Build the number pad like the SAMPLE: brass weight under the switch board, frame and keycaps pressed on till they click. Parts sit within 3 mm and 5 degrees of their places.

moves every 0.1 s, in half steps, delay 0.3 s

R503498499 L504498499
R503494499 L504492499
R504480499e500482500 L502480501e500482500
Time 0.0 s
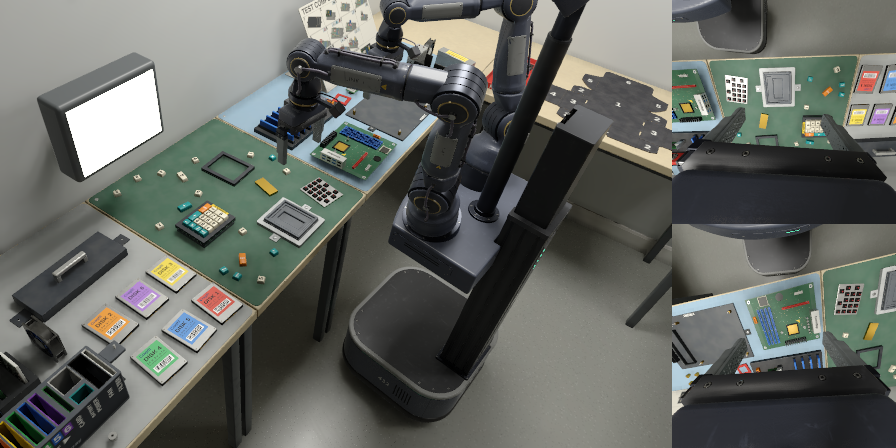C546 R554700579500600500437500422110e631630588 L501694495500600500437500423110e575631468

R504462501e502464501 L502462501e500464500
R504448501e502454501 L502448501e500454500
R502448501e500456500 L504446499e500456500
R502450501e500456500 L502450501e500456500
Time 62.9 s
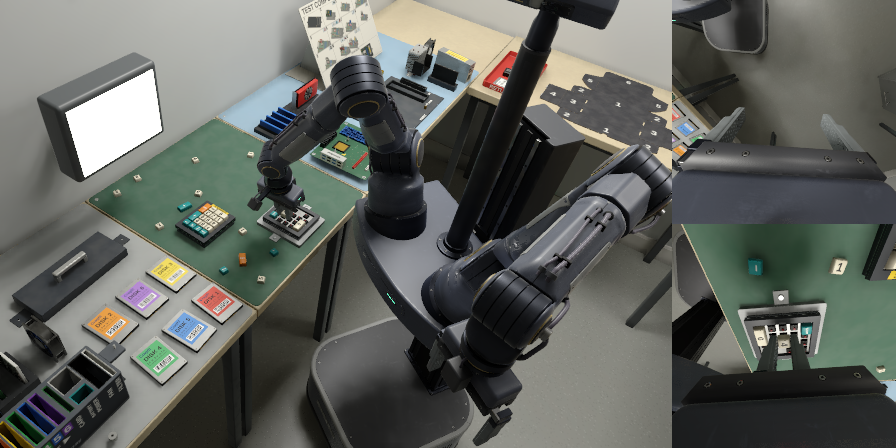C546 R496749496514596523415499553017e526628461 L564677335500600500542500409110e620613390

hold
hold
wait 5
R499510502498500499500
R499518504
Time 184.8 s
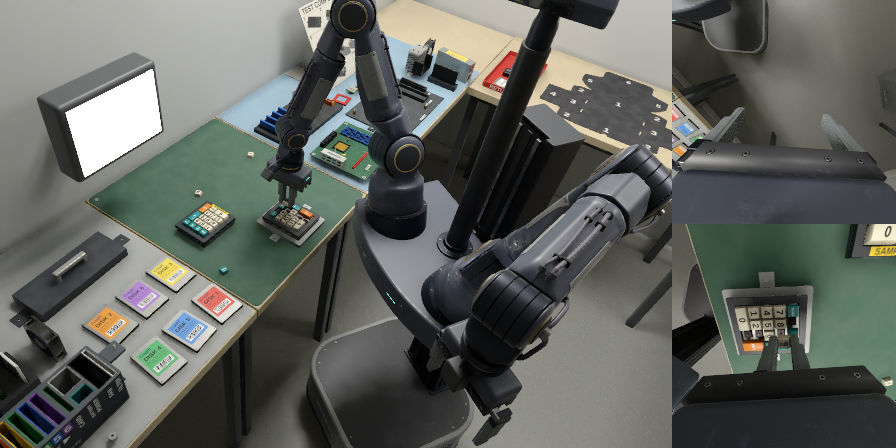C546 R496750507500600500414500551017e523618518 L564677335500600500542500409110e620613390

hold
R499500502
hold
R499504502
R501510503501498498500
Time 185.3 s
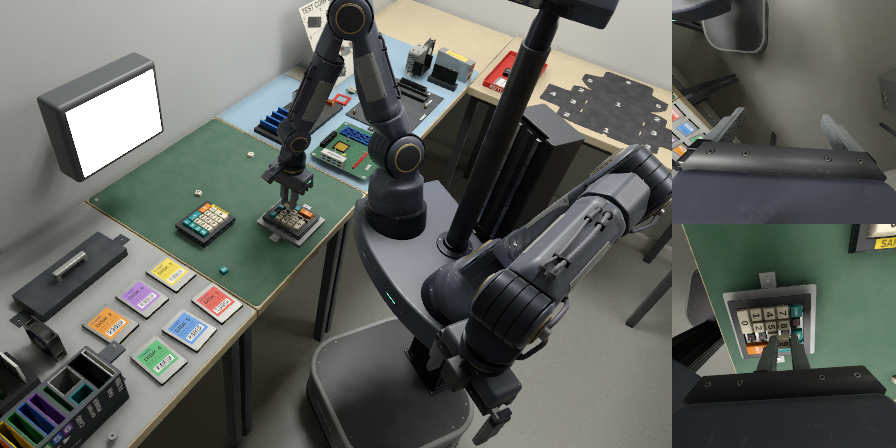C546 R497751507500600500416500554017e522619517 L564677335500600500542500409110e620613390

R501512503
R499510502500500500500
R499506502
R501502503499500502510
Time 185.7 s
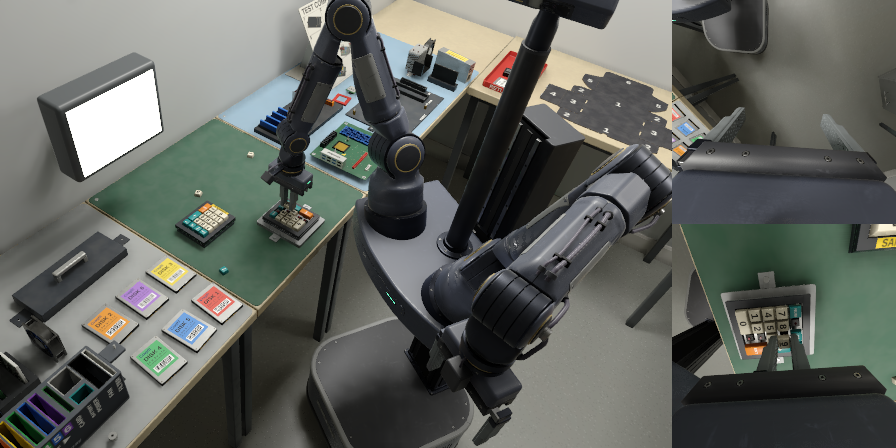C546 R497752507501600500415500553017e520619517 L564677335500600500542500409110e620613390

hold
R502498501500500500507
R502496501
R500492500
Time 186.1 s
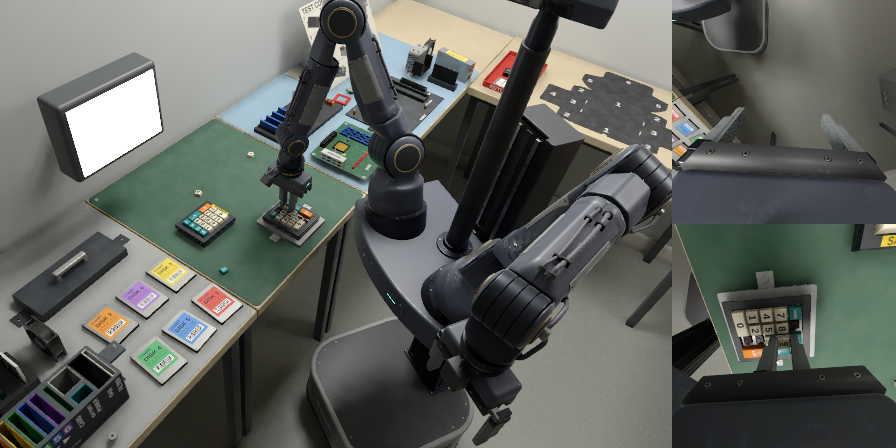C546 R497754507500600500415500553017e518620516 L564677335500600500542500409110e620613390

R502492501
R502494501
hold
hold
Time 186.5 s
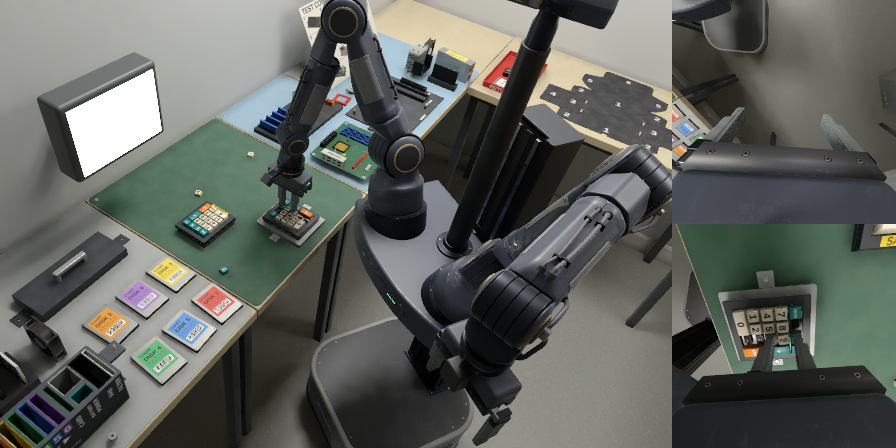C546 R497753507501600500415500553027e519620516 L564677335500600500542500409110e620613390

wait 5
R501500503
hold
hold
hold
R500500500500500500483
hold
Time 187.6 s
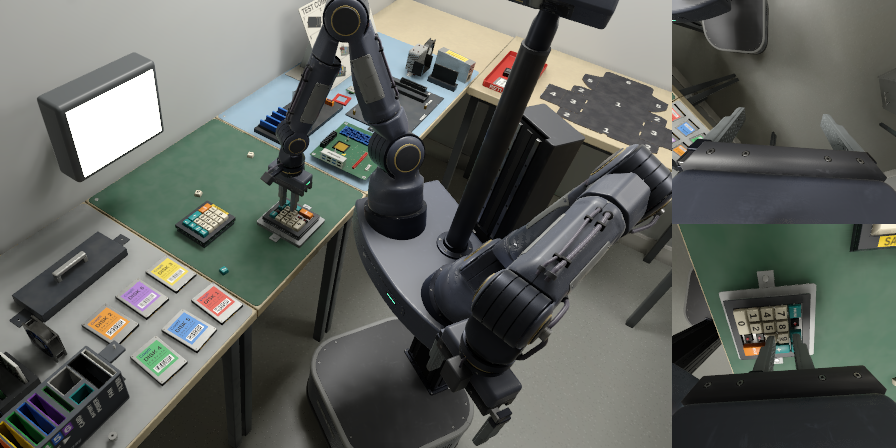C546 R497752507500600500415500553024e520620517 L564677335500600500542500409110e620613390

R502504501
R502508501
R502514501
R502514501499500502500
R502512501
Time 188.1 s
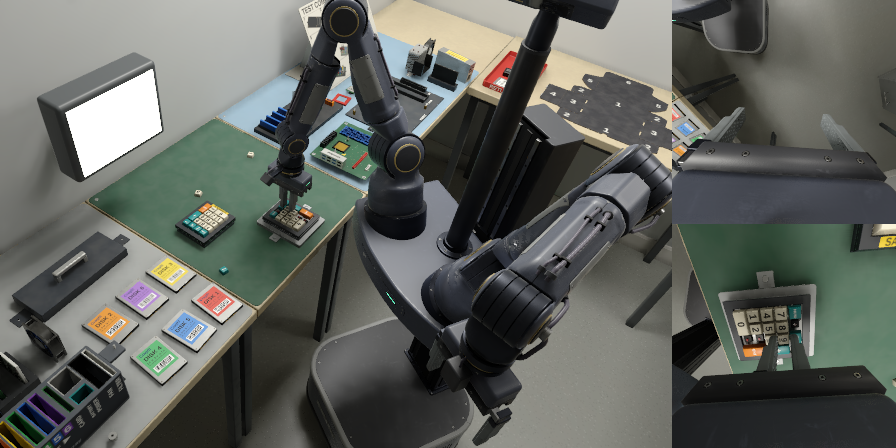C546 R497753507501600500415500553010e519620516 L564677335500600500542500409110e620613390

hold
R502512501
hold
R502510501
R502496501
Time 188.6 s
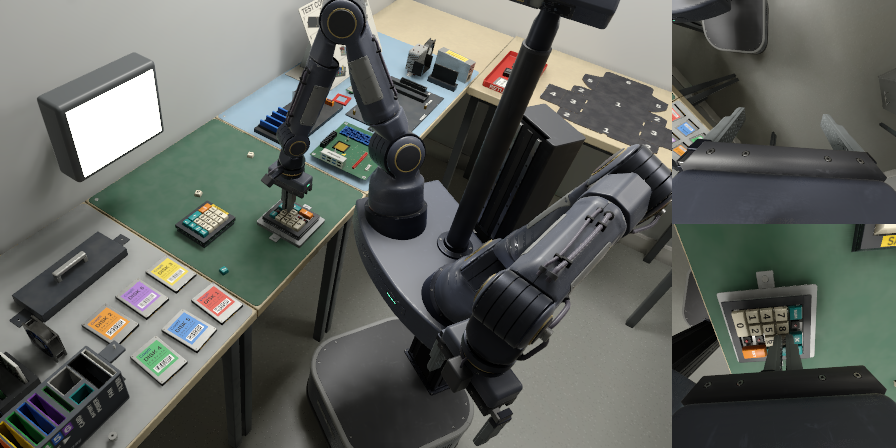C546 R497754507500600500415500553005e518620516 L564677335500600500542500409110e620613390

R501482503500498500525
R496474513500490500500
R488474530500476500500
R474480555500454500500
R459486579500434500500
R452494596500420500500
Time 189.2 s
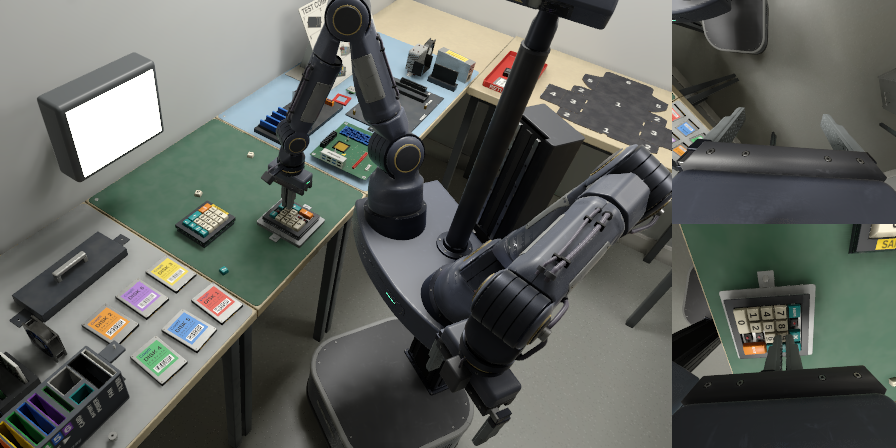C546 R496751508500600500414500550005e522619518 L564677335500600500542500409110e620613390

R450498601500412500500
R449500603500408500500
R446498606500406500500
R444498614502402501500
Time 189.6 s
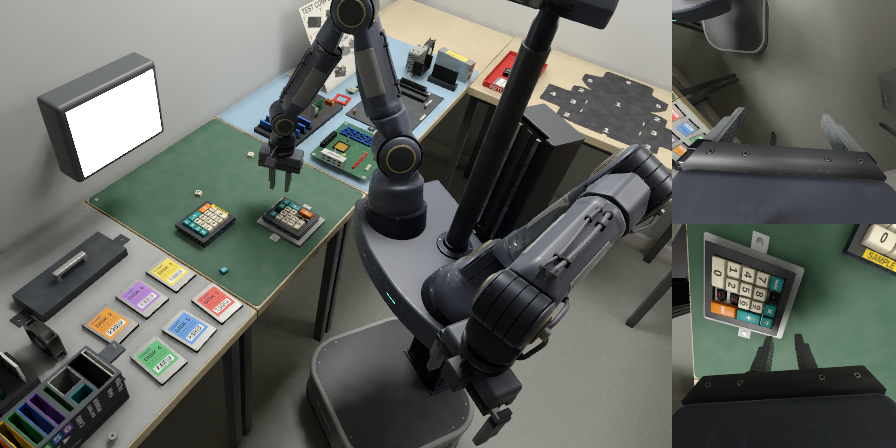C546 R489748523500600500400500510030e524620527 L564677335500600500542500409110e620613390

R442498618502398501500e485538558
R444502612500402500500
R448508607500408500500
R459520586500424500500
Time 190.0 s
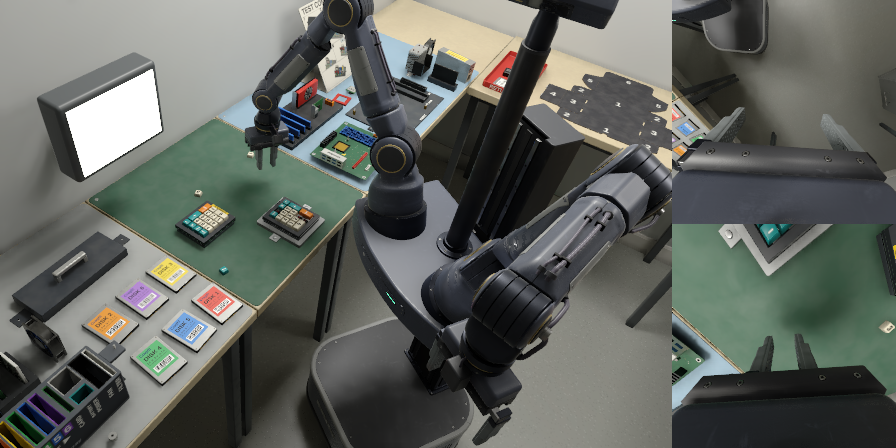C546 R477748546500600500416500445030e521625536 L564677335500600500542500409110e620613390

R472536558502448501500
R486538531501472503500
R494526511501488503500
R501510503
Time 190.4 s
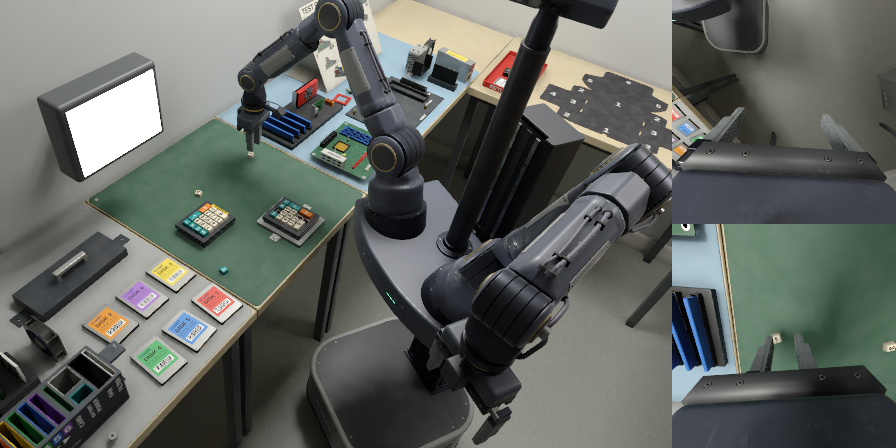C546 R467750567501600499466500406030e518635548 L564677336500600500542500409110e620613390

hold
hold
hold
hold
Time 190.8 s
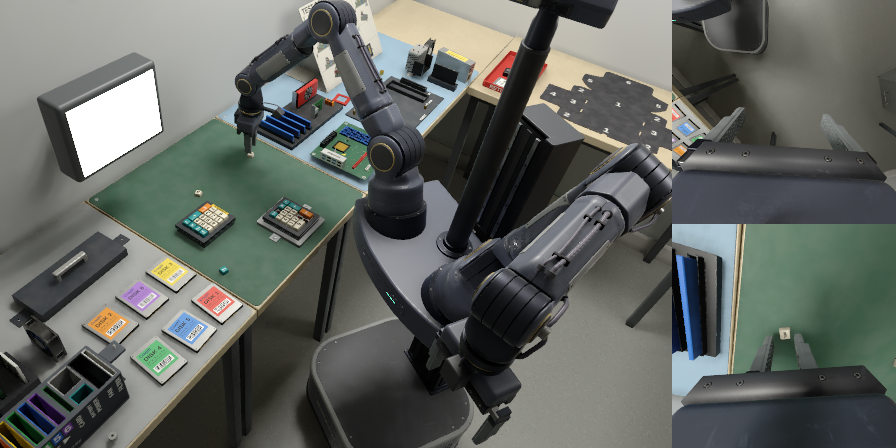C546 R464756571500600500479500402030e515641552 L564677336500600500542500409110e620613390

R503498499
R503498497
hold
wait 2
R501512498
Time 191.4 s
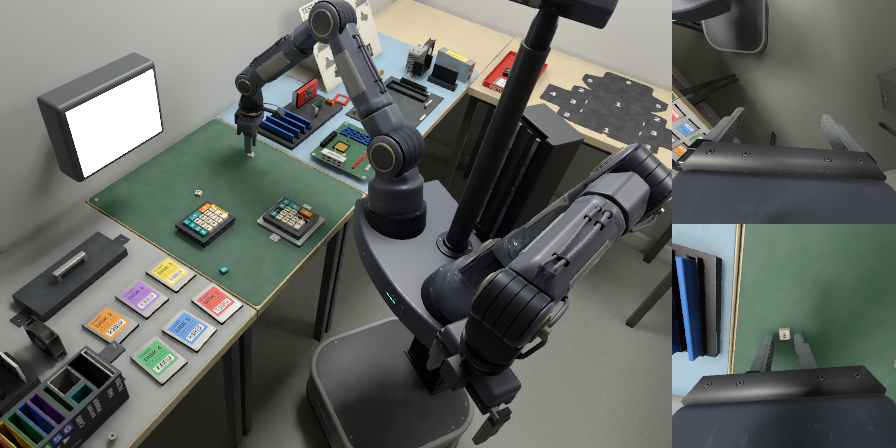C546 R465756571500600500478500402030e515640552 L564677336500600500542500409110e620613390

R501526498
R501530498
R502524501
R502516501
R502510501500500500483
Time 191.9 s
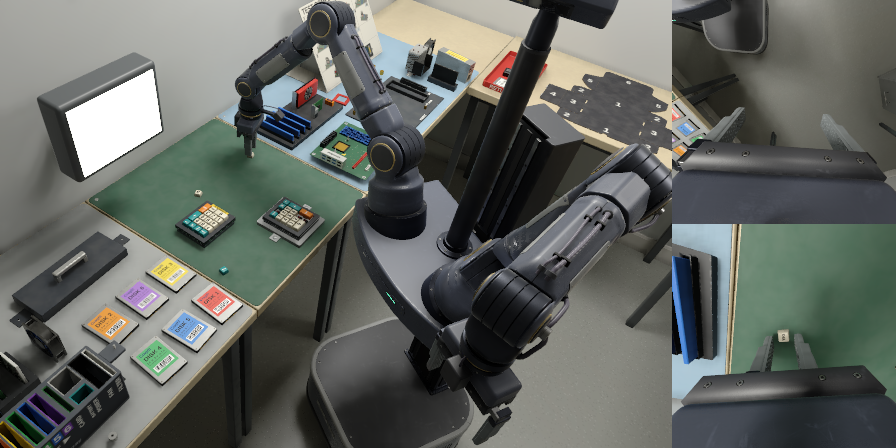C546 R464759571500600500478500402030e514642552 L564677336500600500542500409110e620613390

hold
hold
hold
hold
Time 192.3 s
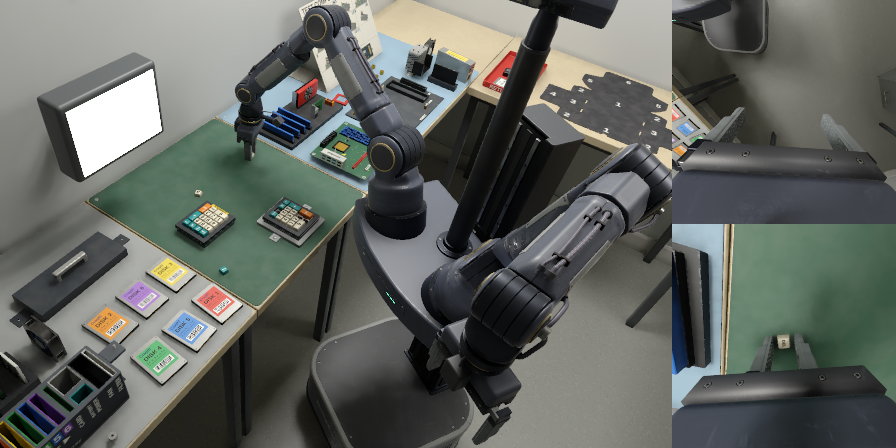C546 R464763571500600500478500402030e512644553 L564677336500600500542500409110e620613390

hold
R503496499
R503486499500500500495
R503472499500502500500
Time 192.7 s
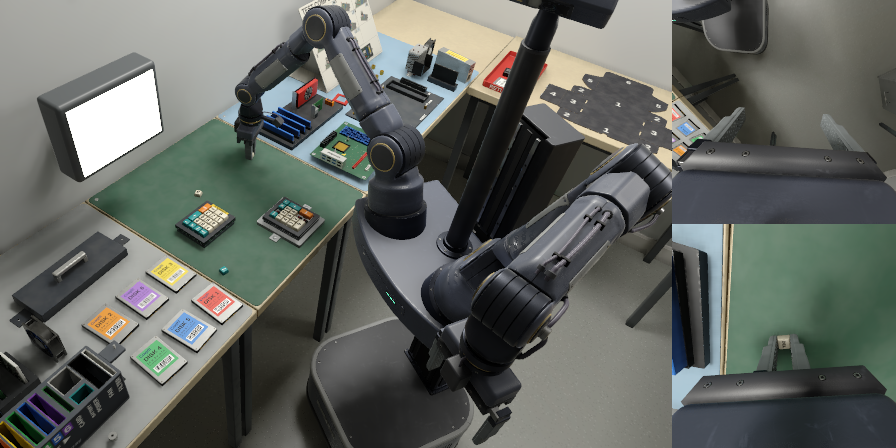C546 R464763571500600500478500402017e512645553 L564677336500600500542500409110e620613390

R508448488500510500500
R519434473500520500500
R535440451500538500500
R550456426498556499500
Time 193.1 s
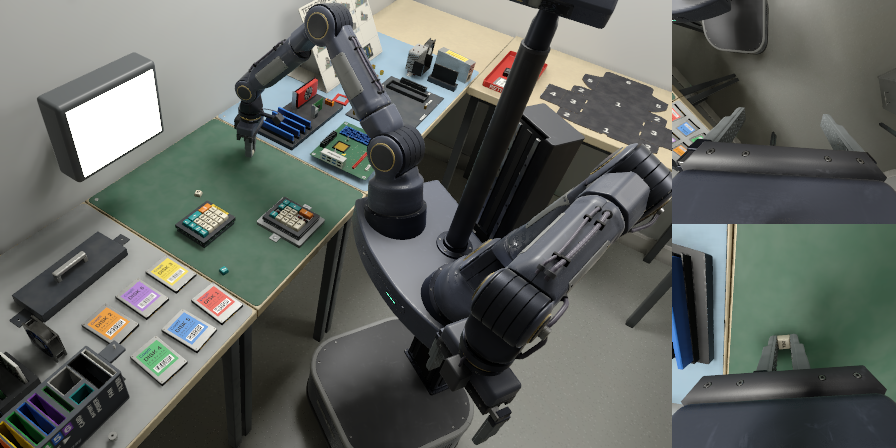C546 R464759570500600500477500403017e513643552 L564677336500600500542500409110e620613390

R563478405498572499500
R570492395500582500500
R575498388501588498500
R573500387500588500500
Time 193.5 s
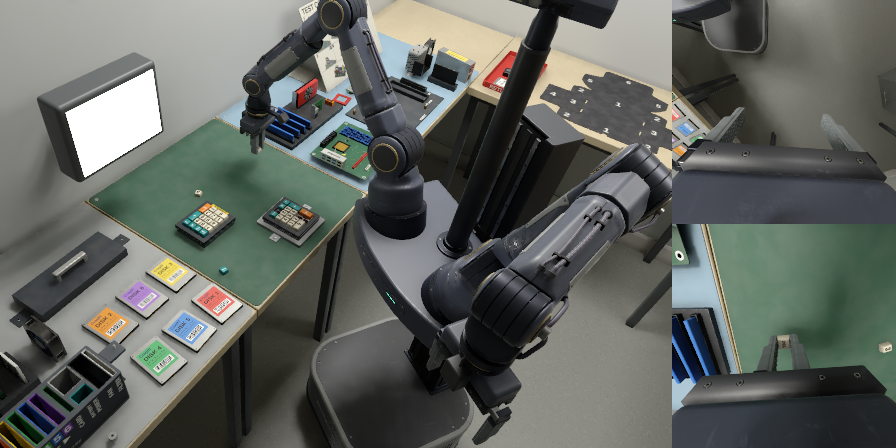C546 R472748558500600500448500415017e519631544 L564677336500600500542500409110e620613390

R572500391498586499500e525472464
R570500397498584499500e523478470
R565500404498578499500
R561500404500576500500
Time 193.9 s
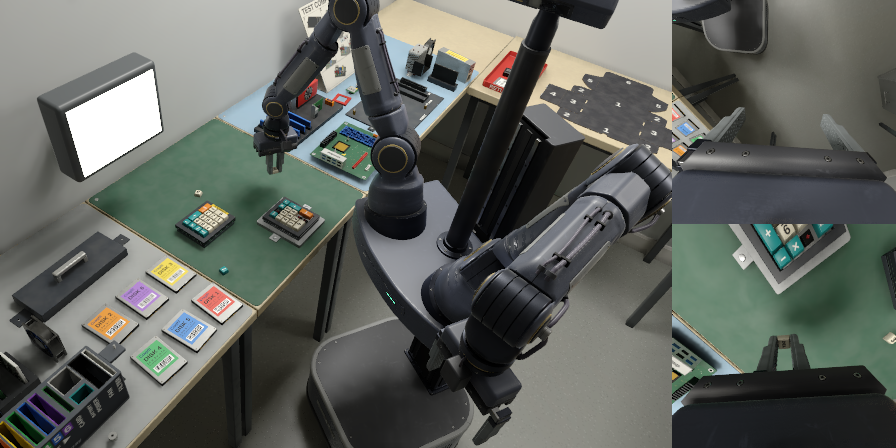C546 R487748535500600501408500461017e525622533 L564677335500600500542500409110e620613390

R560500406500574500500
R558502412500572500500
R549504428498560499500
R534506448498542499500
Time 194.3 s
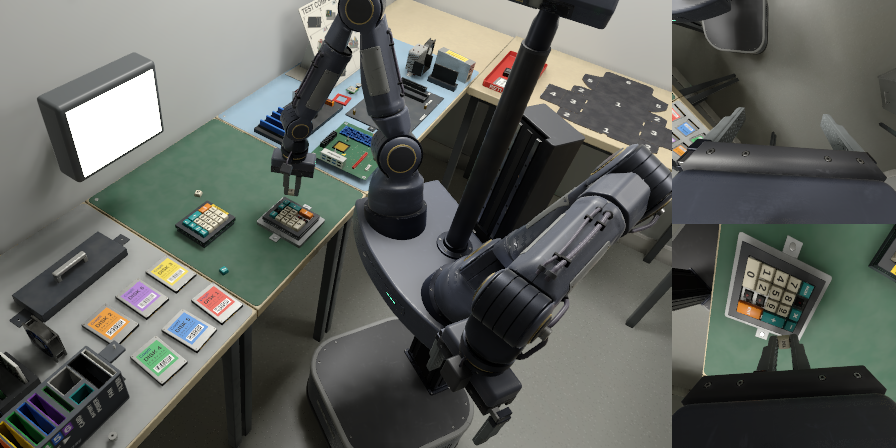C546 R498748517500600500400500509017e528618526 L564677335500600500542500409110e620613390

R518508470500524500500e486498460
R508510488500512500500e486502466
R503508497e490502480
Re494502494
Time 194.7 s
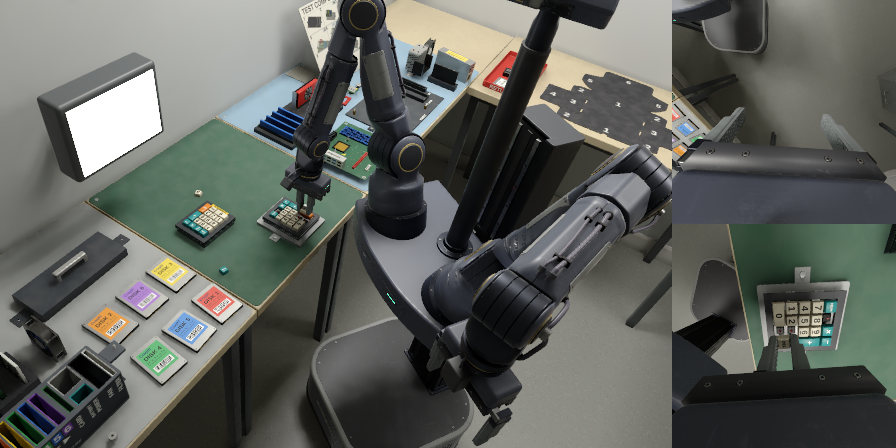C546 R508749500501600500414500551017e527616517 L564677335500600500542500409110e620613390

hold
hold
hold
hold
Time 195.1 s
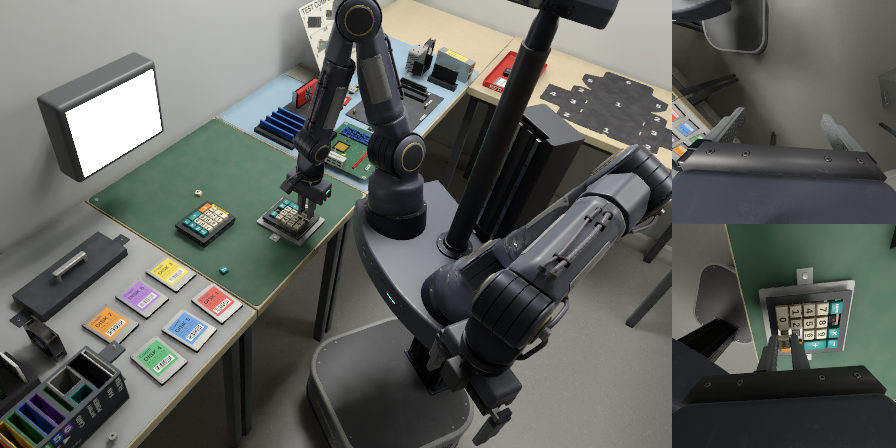C546 R509751499501600500416500554017e525617512 L564677335500600500542500409110e620613390

hold
R501500503
hold
R501500503
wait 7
R500504500
R500510500499498502500
R500512500
R502510501e487504481
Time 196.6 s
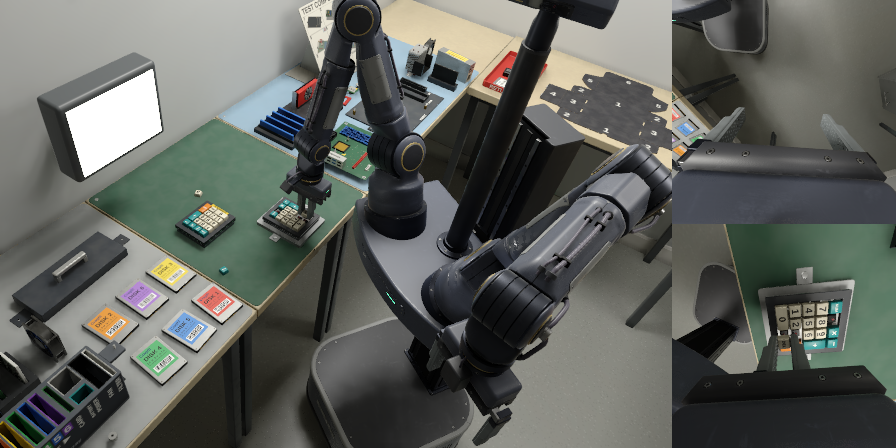C546 R509751499501600500416500554017e524617512 L564677335500600500542500409110e620613390

R501506503e491504482
R501502503500500500510e496502488
R501500503
R502500501500500500507
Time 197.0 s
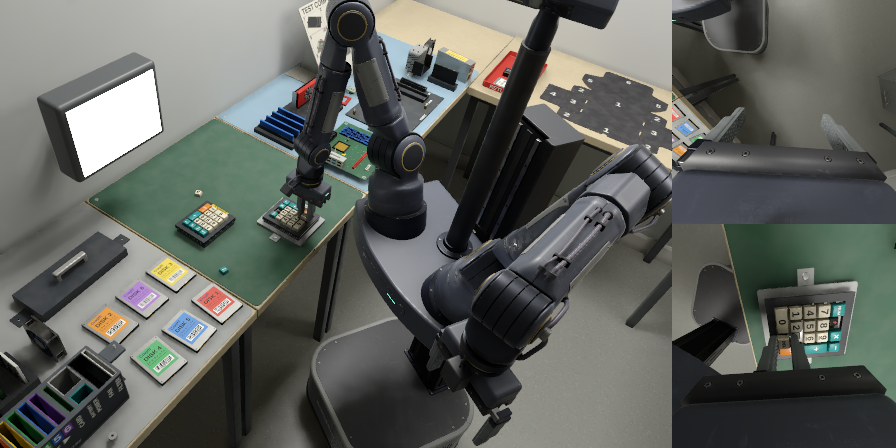C546 R509753499500600500415500553017e521618509 L564677335500600500542500409110e620613390

R502496501
R502492501
R501492503
R501494503e509496499
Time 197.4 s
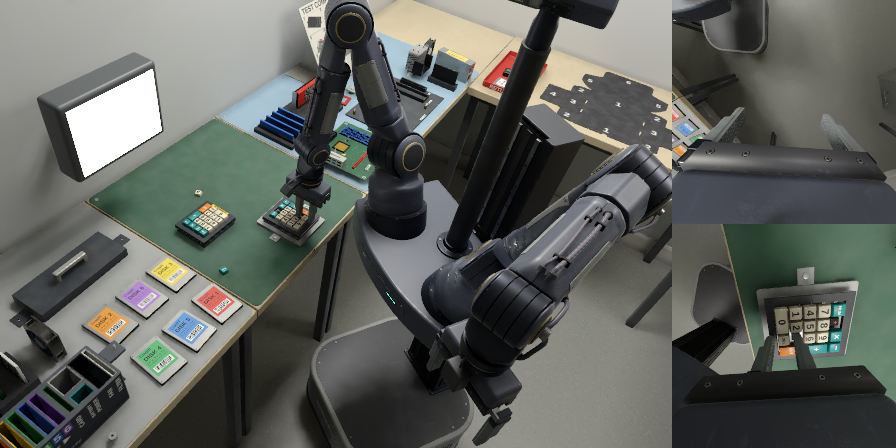C546 R509754499500600500415500553026e521618507 L564677335500600500542500409110e620613390

Re506498496
R502498501
hold
hold
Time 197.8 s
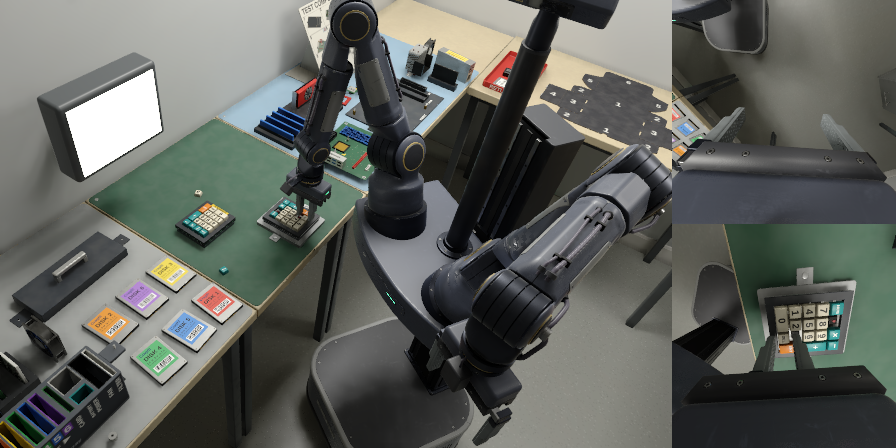C546 R509752500500600500415500553024e523617508 L564677335500600500542500409110e620613390

R501500503500500500483
hold
R502506501
R502510501
R502514501
R502514501
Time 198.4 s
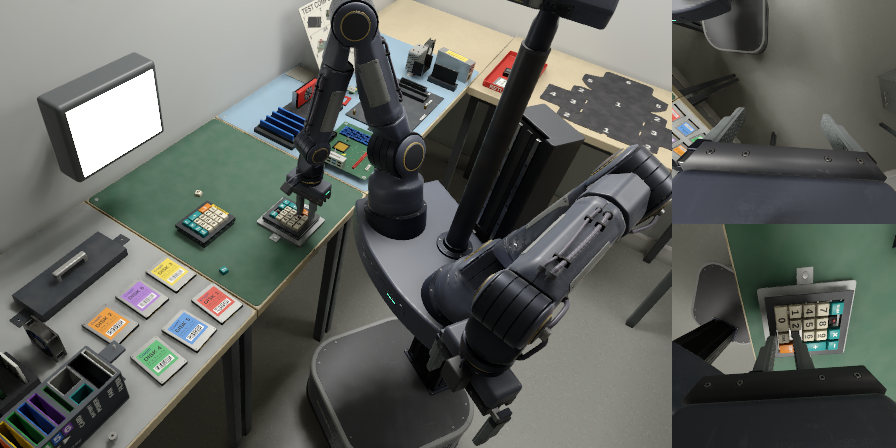C546 R509752500500600500415500553024e523617508 L564677335500600500542500409110e620613390

R502512501
hold
hold
R502496501
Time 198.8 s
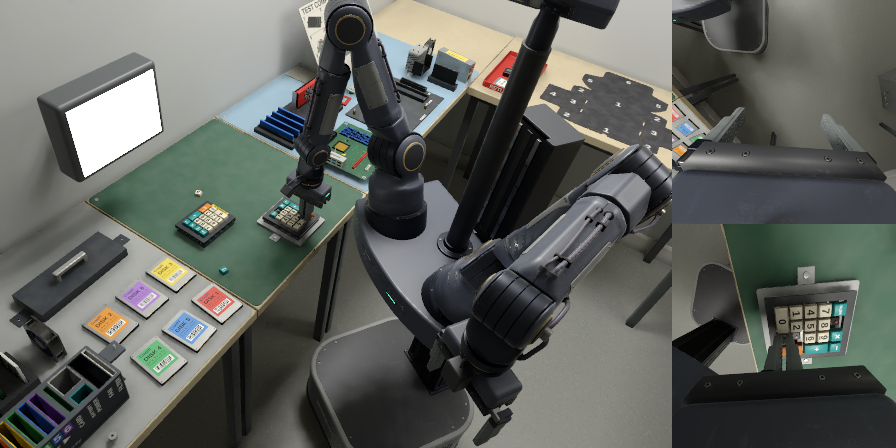C546 R509754500500600500415500553005e520618506 L564677335500600500542500409110e620613390

R499482502498498499525
R490474505500492500500
R473474510500480500500
R446480516500460500500
R422486527500442500500
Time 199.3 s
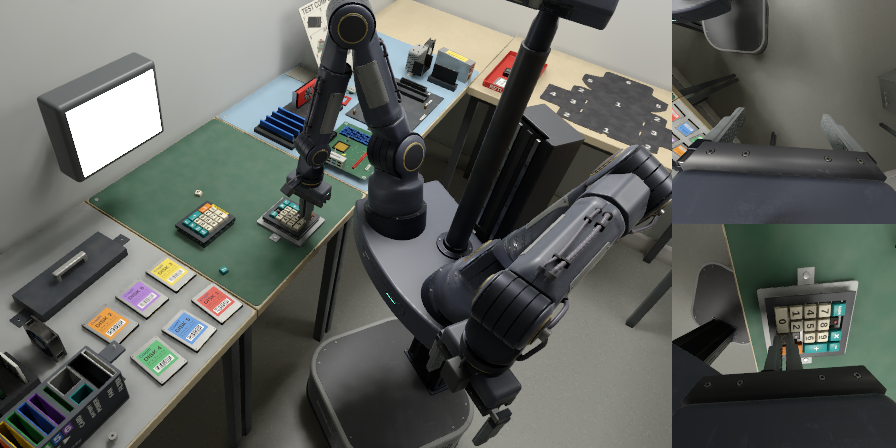C546 R509753499500600500415500553005e523617508 L564677335500600500542500409110e620613390

R401494533500428500500
R388498535500418500500
R383498535500412500500
R383498537500410500500
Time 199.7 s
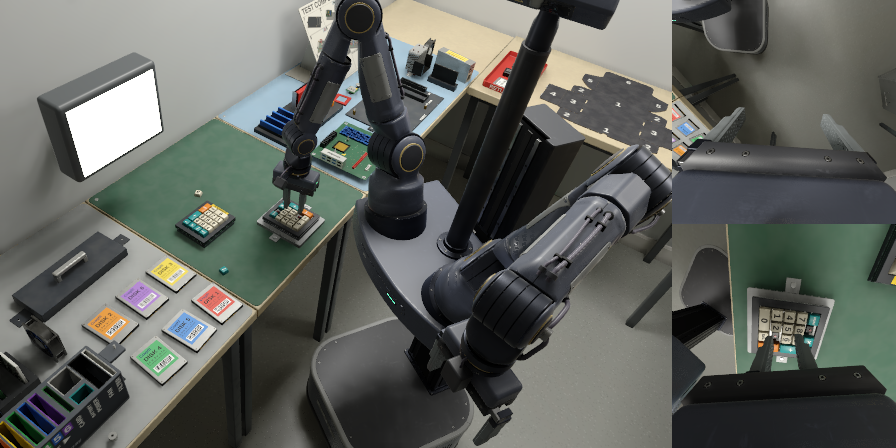C546 R498748503500600500404500528030e525617516 L564677335500600500542500409110e620613390

R380498538499410502500
R380500538499410502500
R383498537499412502500
R383500535499412502500
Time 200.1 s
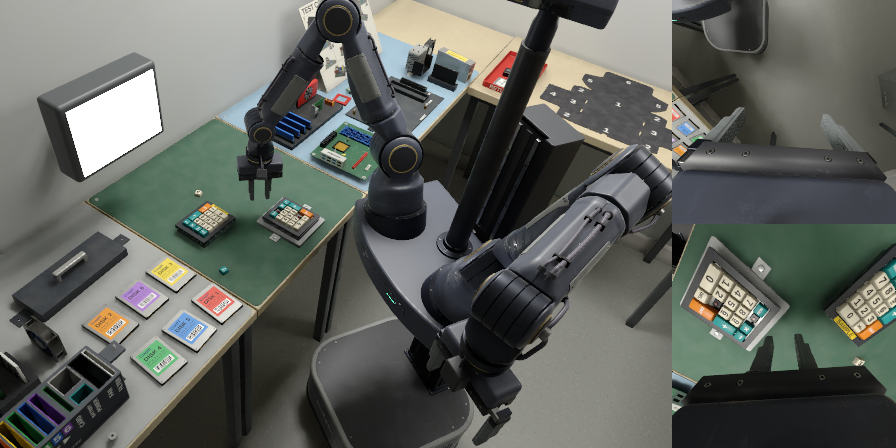C546 R474748510501600500405501468030e515624522 L564677335500600500542500409110e620613390

R395504533501420503500
R408512529501432503500
R437526519499452502500
R460540512500468500500
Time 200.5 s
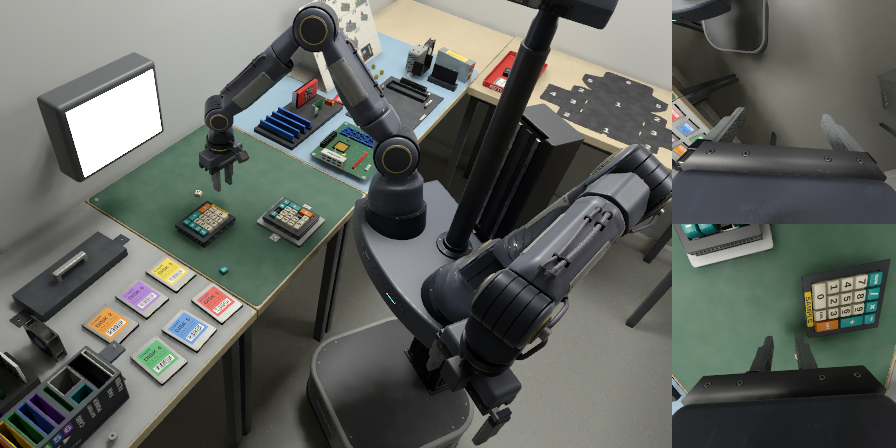C546 R449748518501600499444500417030e504635528 L564677335500600500542500409110e620613390

R483532507502484501500
R495516503
hold
R503500499
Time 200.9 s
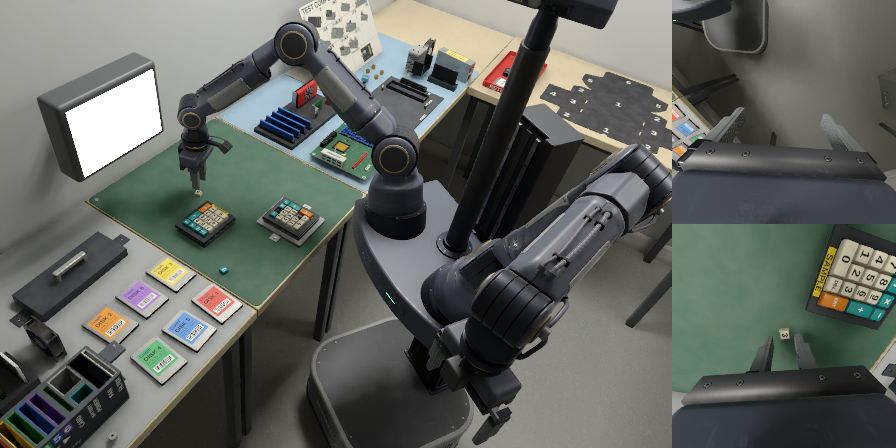C546 R434754523501600499479500402030e495646531 L564677336500600500542500409110e620613390

hold
hold
R501512498
R501526496
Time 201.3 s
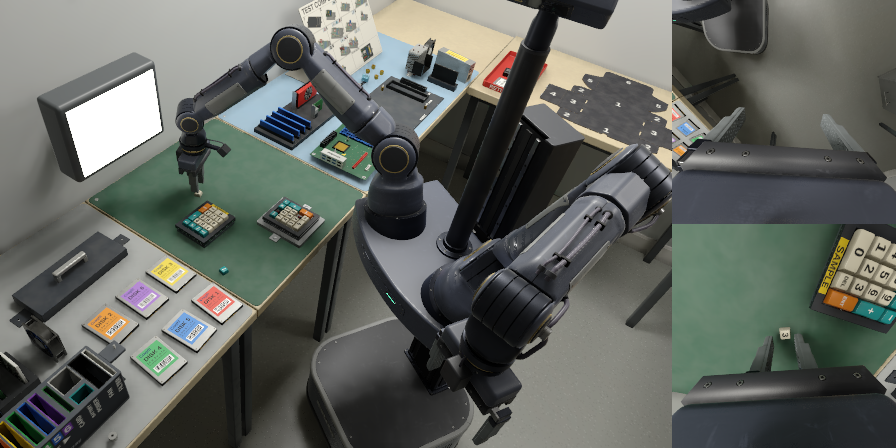C546 R433756524500600500481500402030e494648531 L564677336500600500542500409110e620613390

R503530499499500502500
R502526501
R502518501
R502510501500500500483
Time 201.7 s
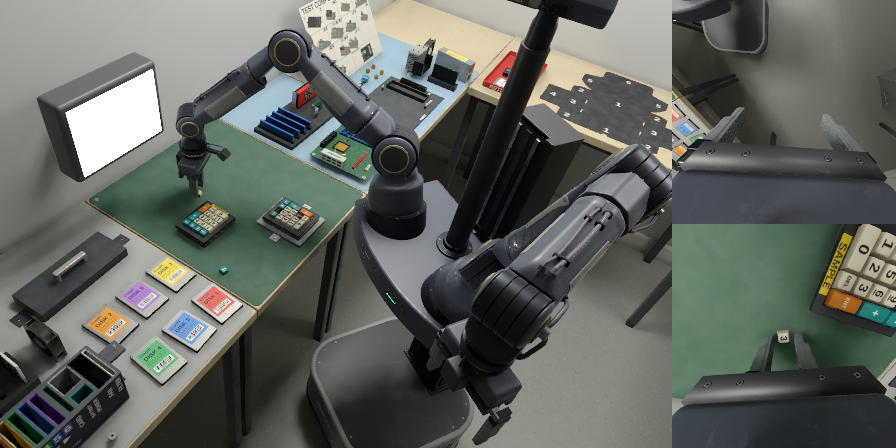C546 R433759523500600500481500402030e492649530 L564677336500600500542500409110e620613390

R502502501
hold
hold
hold
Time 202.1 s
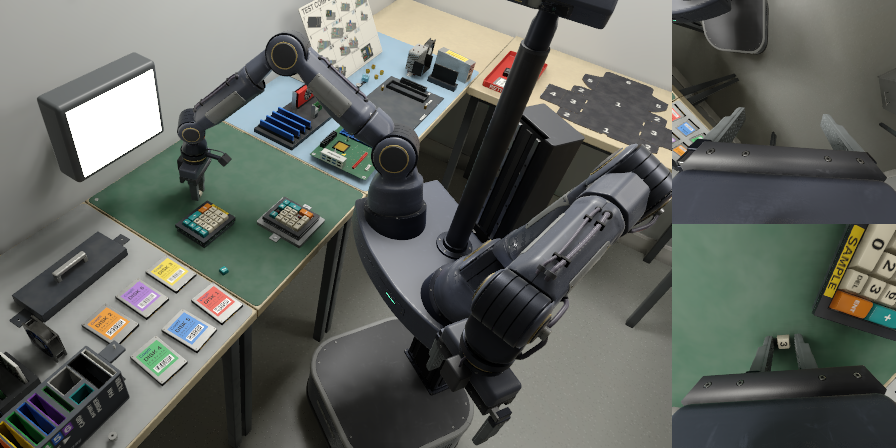C546 R433763523500600500481500402030e491652530 L564677336500600500542500409110e620613390

hold
R500496500
R502486501500500500495
R504470499500502500500
R514448496500510500500
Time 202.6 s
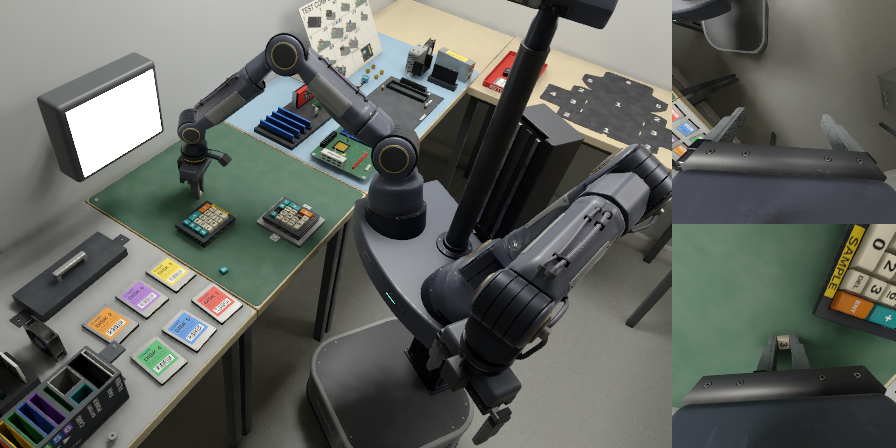C546 R433763523500600500481500402017e491652530 L564677336500600500542500409110e620613390

R528434492500520500500
R553440486500540500500
R576458479500558500500e549436491
R597478473498574499500
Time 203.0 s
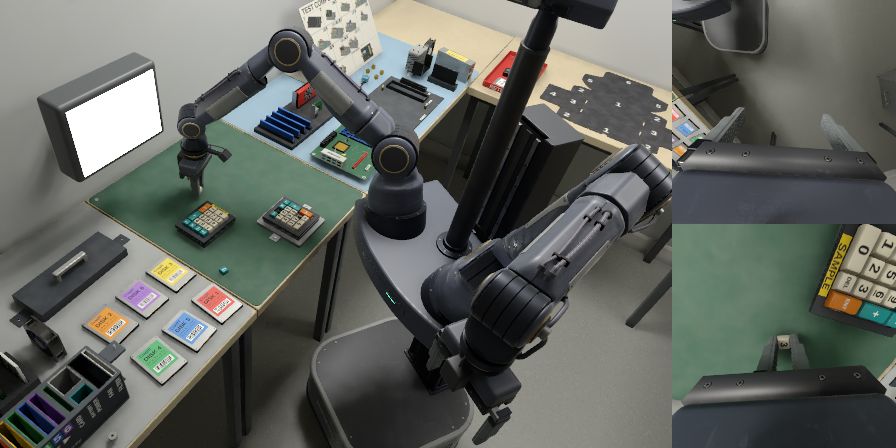C546 R433759523500600500480500402017e493648530 L564677336500600500542500409110e620613390

R609492470498582499500
R613500470498586499500
R616500468501588498500
R616500468501588498500
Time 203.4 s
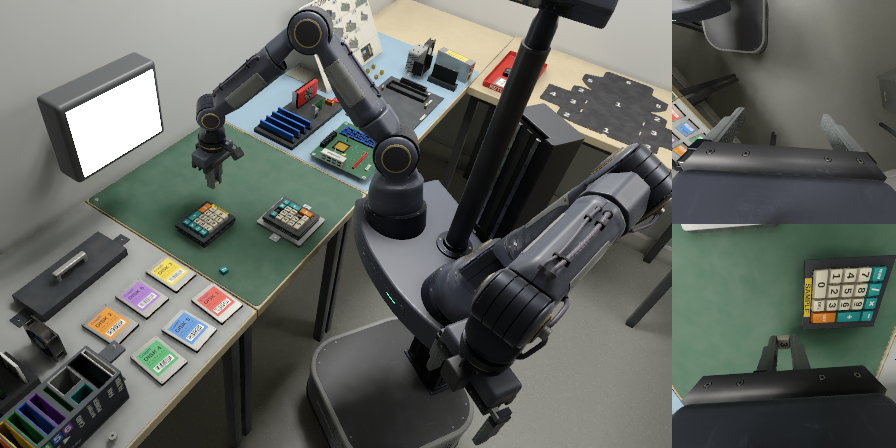C546 R449748518499600500442499419017e504634527 L564677335500600500542500409110e620613390

R618500467498590499500
R613500470498588499500
R613500470498588499500
R604502471501582498500
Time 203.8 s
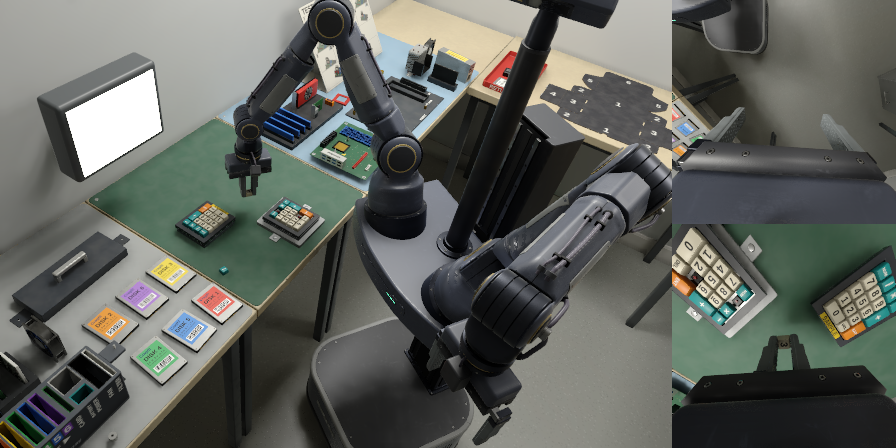C546 R473749511500600500405500469017e514624521 L564677335500600500542500409110e620613390

R590502477501570498500
R562506485500550500500e516492482
R539508490500530500500e504498489
R520510496e493502489
